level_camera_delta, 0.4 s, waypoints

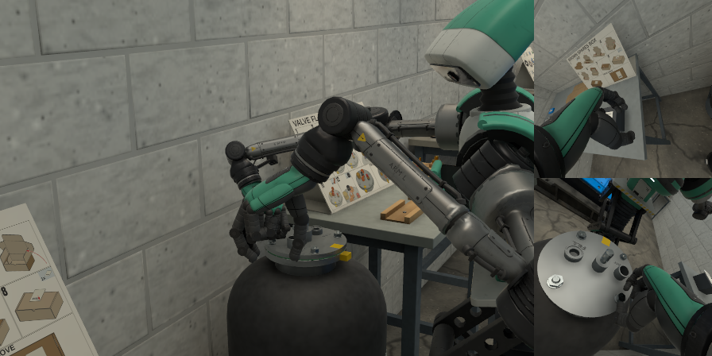R -4 530 1425, 0 100 -1, 66 -1 -75, 13, tips 17 27 107, 17 67 108, 6 44 70, -10 40 62, -21 39 55. L 0 336 851, 1 100 0, 98 -1 -17, 44, tips 15 -17 125, 24 -76 125, 6 -77 125, -10 -40 66, -22 -39 60. Base. Camera 567, -1 26 97, 100 3 0

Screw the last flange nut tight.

R502499500501400500500t500499500i500500500m500500505r500501504l500500503 L500500500500500500499t500500500r500500500l500500499
